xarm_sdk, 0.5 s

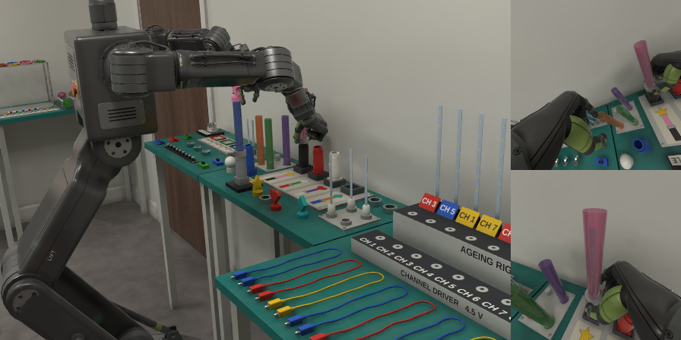R 600 113 866, -11 57 -81, 98 19 1, 19, tips 15 23 124, 15 71 125, 6 43 73, -10 40 65, -21 39 59. L 473 240 985, 0 0 -100, -92 -39 1, 20, tips 15 -22 124, 15 -72 125, 6 -43 74, -10 -40 66, -21 -39 59. Base. Camera -184 -1518 1352, 34 89 -31, 93 -37 -6
right.set_servo_cartesian([599.9, 113.4, 866.1, 179.5, -35.7, 101.5])
right.set_gripper_position(168)
right.move_thumb(14.9, 22.9, 123.9)
right.move_index(15.4, 70.7, 125.1)
right.move_middle(6.4, 43.1, 73.2)
right.move_ring(-9.7, 40.0, 65.2)
right.move_little(-21.2, 39.2, 59.1)
left.set_servo_cartesian([473.1, 239.6, 984.7, 179.7, -0.1, -67.2])
left.set_gripper_position(181)
left.move_thumb(15.2, -22.2, 123.9)
left.move_index(15.1, -71.8, 125.0)
left.move_middle(6.1, -43.5, 73.9)
left.move_ring(-10.0, -40.0, 66.2)
left.move_little(-21.0, -39.4, 59.4)
base.move(0.0, 0.0, 0.0)

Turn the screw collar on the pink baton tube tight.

right.set_servo_cartesian([596.9, 113.8, 865.0, 179.8, -35.6, 79.5])
right.set_gripper_position(20)
right.move_thumb(15.8, 36.8, 121.0)
right.move_index(16.4, 57.5, 122.2)
right.move_middle(6.5, 43.2, 69.0)
right.move_ring(-9.6, 40.0, 61.6)
right.move_little(-20.1, 39.8, 55.4)
left.set_servo_cartesian([473.0, 239.3, 985.2, 179.8, -0.1, -67.2])
left.set_gripper_position(185)
left.move_thumb(14.9, -22.6, 123.9)
left.move_index(15.0, -70.9, 125.0)
left.move_middle(6.0, -43.7, 74.2)
left.move_ring(-10.1, -40.0, 66.3)
left.move_little(-21.5, -38.6, 59.0)
